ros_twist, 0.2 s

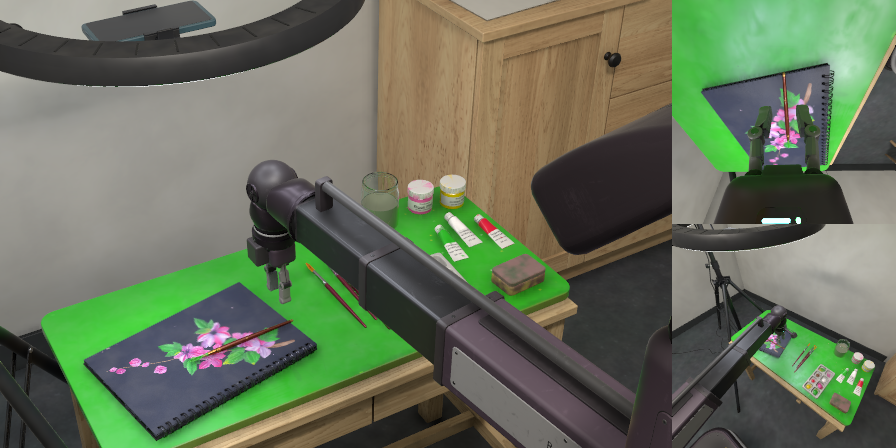R 797 97 668, 0 -1 -100, -100 -5 0, 27. Camera -369 629 1690, 72 -39 -57, -48 -87 -1

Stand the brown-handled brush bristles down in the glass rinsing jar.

twist: {linear: {x: 0.000, y: 0.000, z: -0.100}, angular: {x: 0.00, y: 0.00, z: 0.00}}
gripper: {position: 0.027}
